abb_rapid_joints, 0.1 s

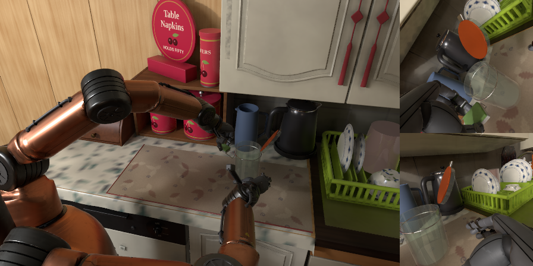R joints 40 81 62 92 -151 21 131, 650 -13 103, 23 82 -52, 97 -25 4, 81, tips 13 -10 103, 18 89 104, 3 90 105, -11 90 102. L joints -48 64 -61 86 28 18 3, 635 116 166, 5 12 -99, -97 -21 -8, 12, tips 13 -22 104, 13 -55 105, 6 -38 53, -8 -34 48. Torso joints 173. Camera 133 -594 741, 42 74 -52, 87 -50 -1
T_ROB_R: MoveAbsJ [39.7,81.3,62.0,91.6,-151.4,20.9,130.7], vmax, fine, tool0;
T_ROB_R: g_MoveTo 80.6;
T_ROB_R: Set_thumb [12.5,-10.4,103.3];
T_ROB_R: Set_index [17.7,89.0,104.3];
T_ROB_R: Set_middle [3.3,89.6,105.3];
T_ROB_R: Set_ring [-10.5,89.9,102.2];
T_ROB_L: MoveAbsJ [-47.6,63.6,-61.3,86.5,28.2,17.6,3.1], vmax, fine, tool0;
T_ROB_L: g_MoveTo 11.9;
T_ROB_L: Set_thumb [12.7,-21.8,103.9];
T_ROB_L: Set_index [12.8,-55.0,104.8];
T_ROB_L: Set_middle [5.6,-37.5,53.4];
T_ROB_L: Set_ring [-8.4,-34.1,48.4];
Set_torso [173.3];

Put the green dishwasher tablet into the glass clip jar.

T_ROB_R: MoveAbsJ [39.2,94.0,70.7,82.5,-152.8,17.9,124.4], vmax, fine, tool0;
T_ROB_R: Set_thumb [12.5,-10.3,103.3];
T_ROB_L: MoveAbsJ [-37.9,64.3,-54.6,72.0,25.8,21.8,-4.2], vmax, fine, tool0;
T_ROB_L: g_MoveTo 0.0;
T_ROB_L: Set_thumb [13.7,-35.3,100.1];
T_ROB_L: Set_index [14.8,-42.7,101.2];
T_ROB_L: Set_middle [5.6,-37.5,53.3];
T_ROB_L: Set_ring [-8.3,-34.0,48.4];
Set_torso [170.4];
